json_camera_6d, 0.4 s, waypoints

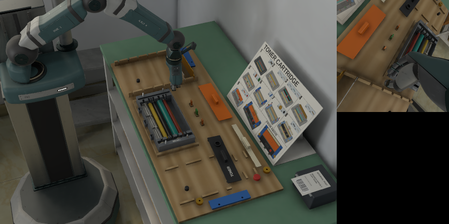R 23 -136 1944, -14 15 98, 9 99 -14, 18, tips 15 29 124, 24 62 125, 6 63 125. Base. Camera 1386, 0 -71 -71
{"arm": {"position": [0.023, -0.136, 1.944], "rotation": [0.986, -0.069, 0.154, 0.091, 0.986, -0.137], "gripper": 0.018, "thumb": [0.015, 0.029, 0.124], "index": [0.024, 0.062, 0.125], "middle": [0.006, 0.063, 0.125]}, "base": [0.000, 0.000, 0.000]}

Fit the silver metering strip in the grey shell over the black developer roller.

{"arm": {"position": [0.025, -0.173, 1.983], "rotation": [0.802, -0.502, 0.325, 0.544, 0.838, -0.049], "gripper": 0.012, "thumb": [0.015, 0.032, 0.125], "index": [0.024, 0.062, 0.125], "middle": [0.006, 0.062, 0.126]}, "base": [0.000, 0.000, 0.000]}
